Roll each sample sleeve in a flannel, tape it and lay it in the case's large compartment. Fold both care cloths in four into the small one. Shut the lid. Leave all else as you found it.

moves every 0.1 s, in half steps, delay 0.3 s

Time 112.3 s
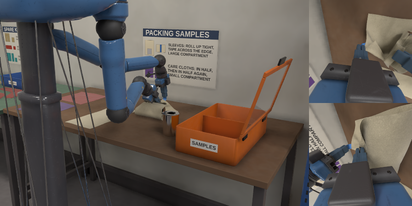C515 R509620692544561566466579449002e463601578 L519618715515596523447528420002e440556664

R504490506500500500526
R504492504
R504496504
R504492506
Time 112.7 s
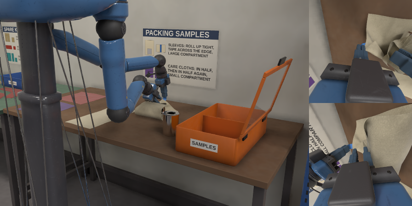C515 R510619693544561566466579449027e463601580 L519618715515596523447528420002e440556664

R502492504
R498492500 L500498500
R496492496
R496490494
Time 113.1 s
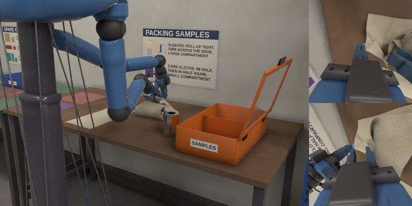C515 R511617694544562565466579448032e464601581 L520618715515596523447528420002e440556664

R495486492
R491484487
R491484487
R495490492
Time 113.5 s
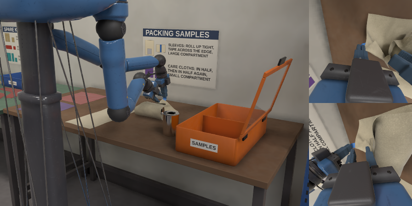C515 R510615693544562565466579448032e464601581 L520618715515596523447528420002e440556664

hold
hold
hold
R514488475496500504504
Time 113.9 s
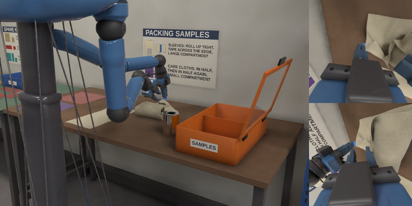C515 R508613691544562565466579448032e463601580 L520618715515596523447528420002e440556664

R527476450492500507508
R536478440490500507500
R540486442488500507526 L500496498
R542494443481500513500 L502486502
R546502441475500516522 L502474504
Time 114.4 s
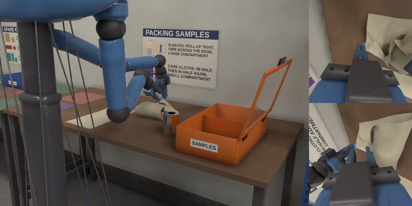C515 R512610686542565563464576446032e464601578 L520618715515596523447528420002e440556664

R550504439473500518500 L496464494
R554506437471502518522 L487460479
R558504436471502518500 L478456469498500502500
R556502439473500516500 L474454462496500504500
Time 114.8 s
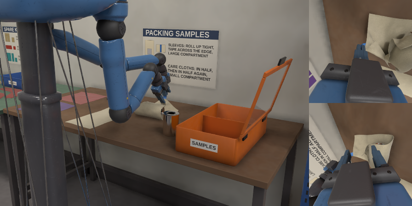C515 R521609673535577554458564436072e466601579 L520615716516596523447528420002e440556664

R534502464483500509500 L471456456496500504500
R511500489 L467460450496500504500
L461466445
L459470443
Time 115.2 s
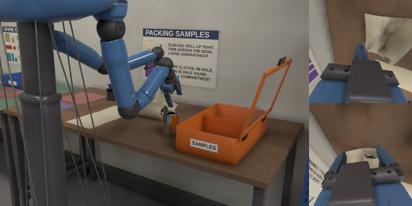C515 R533610659524590536450543425094e476599586 L516605709515596522447527420002e437563661

L460480441500500500500
L462488441504500498500
L463496444508500495500
L465504444512500493500
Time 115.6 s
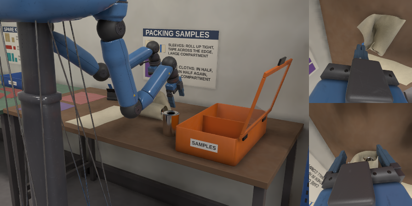C515 R535610657523591534449541424094e477598587 L508598698514597521446525419002e432571655

L465510448517500489500
L467516452521500487500
L471522456525498486500
L473528458525498484500
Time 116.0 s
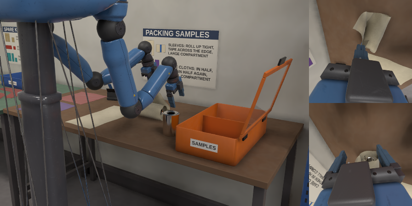C515 R535610658523591534449541424094e477598587 L500596685518595527447532421002e424582646

R500500500 L476532464525500482500
L480534469527502482500
L482534475527500484500
L485534479525500484500
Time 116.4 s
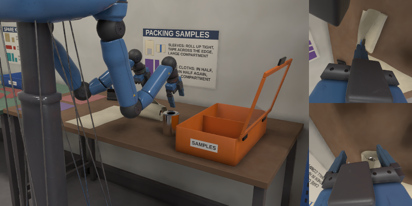C515 R535610657523591534449541424094e477598587 L493601675528586543453551428002e410593636

L491534483525500484500
L493532488523500485500
L494520494513500491500
hold
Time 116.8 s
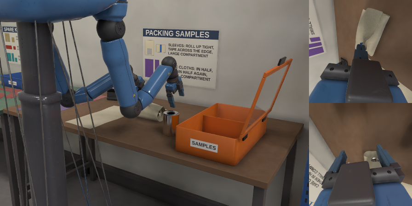C515 R535610658523591534449541424094e477598587 L489609669539571559461570441002e393599629

hold
hold
hold
hold
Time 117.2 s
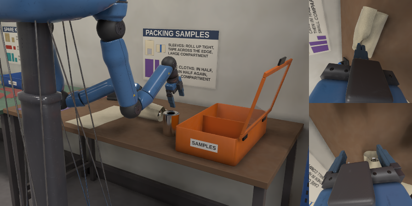C515 R535610657523591534449541424094e477598587 L488613667544561566466579449002e386601627

hold
hold
hold
hold
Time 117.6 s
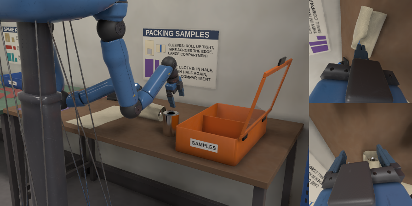C515 R535610658523591534449541424094e477598587 L488613668543562566466579449002e386601627

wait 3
R498500504 L498500502 B500498500
R496500508 L496500506 B499496500
R493500510 L493500510 B498494500
R491500511 L491498513 B497492500
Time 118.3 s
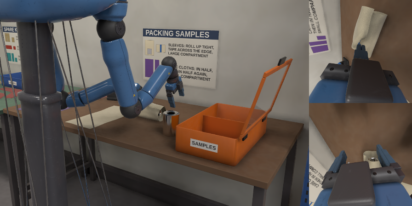C515 R535610658523591534449541424094e477598587 L488613668543562566466579448002e386601627

R489498513 L487498515 B496490500
R487498517 L487500517 B495489500
R485500521 L485500521 B495488500
R483500523 L483498523 B495487500
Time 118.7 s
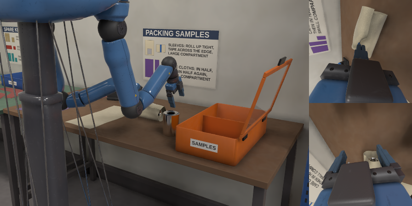C515 R535610658523591534449541424094e478598585 L488613668543562566466579448002e386601626

R483500523 L483500523 B495486500
R483500523 L484500525 B495486500
R483498523 L485498523 B495486500
R485498523 L483498523 B495487500
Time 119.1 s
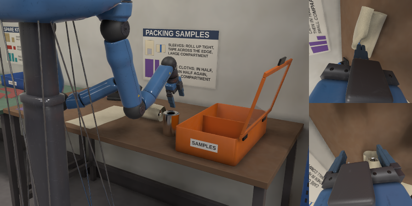C515 R535610658523591534449541424094e481598583 L488613667544562565466579448002e387601621

R483500523 L483500523 B495487500
R485500521 L485500521 B495488500
R487498517 L487500517 B496490500
R489498513 L489500515 B497492500
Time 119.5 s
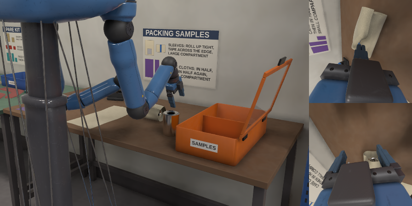C515 R535610658523591534449541424094e485597580 L488613667543562566466579449002e388602616

R491500513 L491500511 B497493500
R493500512 L493500510 B498495500
L496500506 B499497500
hold
